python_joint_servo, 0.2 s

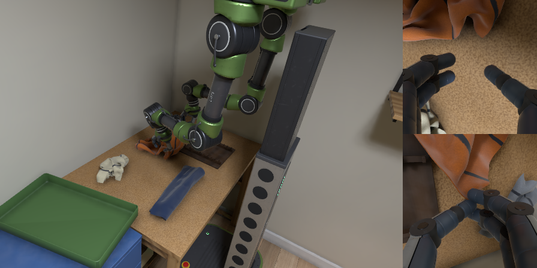R joints -2 -3 95 -2 -112 -3, 458 -210 146, 35 1 -94, 93 9 35, 0, tips 0 -1 144, 12 6 146, -12 1 146. L joints -18 1 85 20 -105 12, 440 37 119, 27 -28 -92, -96 0 -28, 34, tips 0 26 146, 12 -25 146, -12 -25 146. Torso joints 838. Base. Camera -227 986 939, 36 -77 -52, -86 -49 13
right.servo_j([-0.039, -0.046, 1.658, -0.038, -1.951, -0.057])
right.gripper.move(0.000)
right.move_thumb(0.000, -0.001, 0.144)
right.move_index(0.012, 0.006, 0.146)
right.move_middle(-0.012, 0.001, 0.146)
left.servo_j([-0.319, 0.026, 1.477, 0.353, -1.835, 0.215])
left.gripper.move(0.034)
left.move_thumb(0.000, 0.026, 0.146)
left.move_index(0.012, -0.025, 0.146)
left.move_middle(-0.012, -0.025, 0.146)
torso.move(0.838)
base.move(0.000, 0.000, 0.000)

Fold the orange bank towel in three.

right.servo_j([-0.027, -0.060, 1.688, 0.000, -1.945, 0.015])
right.move_thumb(0.000, 0.019, 0.131)
right.move_index(0.012, -0.011, 0.138)
right.move_middle(-0.012, -0.016, 0.136)
left.servo_j([-0.327, 0.027, 1.470, 0.356, -1.828, 0.221])
left.move_index(0.012, -0.025, 0.147)
